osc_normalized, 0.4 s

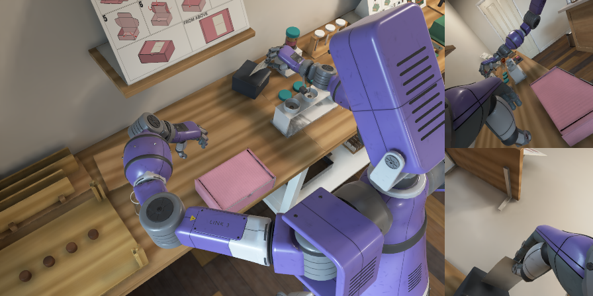R 672 -309 163, 74 16 -66, 64 14 76, 0, tips 15 40 123, 20 52 125, 4 56 125, -12 52 121. L 510 145 163, 0 -14 -99, 4 99 -14, 50, tips 15 -14 124, 21 -79 125, 4 -80 125, -12 -80 122. Base. Camera -77 505 1121, 46 -37 -81, -61 -79 2

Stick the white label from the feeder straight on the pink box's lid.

[-0.058, -0.007, 0.271, 0.049, -0.261, -0.001, 1.00, 0.000, 0.000, 0.000, 0.001, -0.006, -0.004, 0.000, 0.000, 0.000, 0.000, 0.000, 0.000, 0.000, 0.000, 0.000, 0.000, 0.000, 0.000, -0.05, 0.000, 0.000, 0.000, 0.000, 0.000, 0.000, 0.000, 0.000, 0.000, 0.000, 0.000, 0.000, 0.000, 0.000, 0.000]
